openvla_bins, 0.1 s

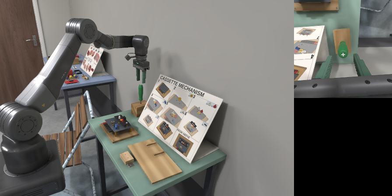R -37 -109 1212, -2 92 39, -58 -33 75, 48. Camera 607, 2 -92 -40

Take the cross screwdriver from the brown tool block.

128 134 131 128 128 128 111
